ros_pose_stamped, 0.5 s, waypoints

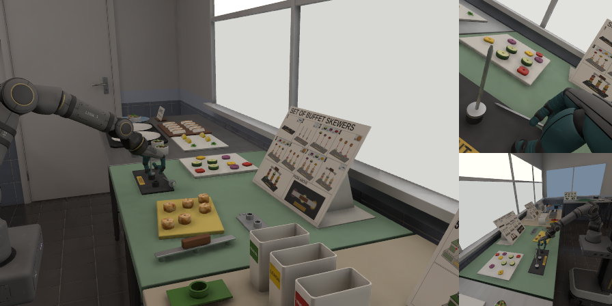R 531 326 59, 2 31 -95, 100 0 1, 14, tips 13 21 105, 13 58 106, 5 36 63. Base. Camera 322 -1019 473, 33 91 -25, 94 -34 -1
pose: {position: {x: 0.5312, y: 0.3262, z: 0.0593}, orientation: {x: -0.699, y: -0.698, z: -0.115, w: 0.105}}
gripper: {position: 0.0139}
thumb: {thumb_x: 0.0125, thumb_y: 0.0206, thumb_z: 0.1047}
index: {index_x: 0.0129, index_y: 0.0581, index_z: 0.1057}
middle: {middle_x: 0.0052, middle_y: 0.0363, middle_z: 0.0626}
base: {forward: 0.0000, left: 0.0000, turn_left: 0.000}

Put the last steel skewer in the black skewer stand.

pose: {position: {x: 0.5447, y: 0.3215, z: 0.0824}, orientation: {x: -0.693, y: -0.720, z: -0.001, w: -0.029}}
gripper: {position: 0.0239}
thumb: {thumb_x: 0.0126, thumb_y: 0.0135, thumb_z: 0.1046}
index: {index_x: 0.0128, index_y: 0.0645, index_z: 0.1056}
middle: {middle_x: 0.0051, middle_y: 0.0363, middle_z: 0.0627}
base: {forward: 0.0000, left: 0.0001, turn_left: 0.000}
